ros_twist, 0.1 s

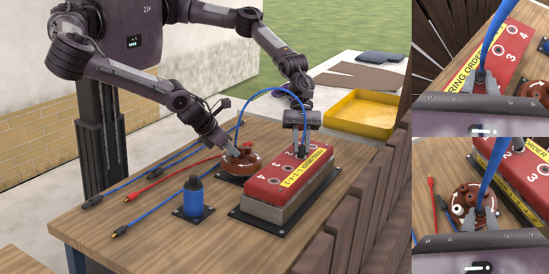R 520 -21 963, 34 58 -74, 86 -50 0, 20. L 701 73 983, 34 -60 -72, -87 -49 0, 20. Base. Camera 1112 -1008 1534, -52 74 -42, 82 58 1

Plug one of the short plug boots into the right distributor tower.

right_twist: {linear: {x: -0.005, y: -0.001, z: 0.003}, angular: {x: 0.00, y: 0.00, z: 0.00}}
right_gripper: {position: 0.032}
left_twist: {linear: {x: -0.004, y: -0.001, z: 0.004}, angular: {x: 0.00, y: 0.00, z: 0.00}}
left_gripper: {position: 0.035}
cmd_vel: {linear: {x: 0.000, y: 0.000}, angular: {z: 0.00}}
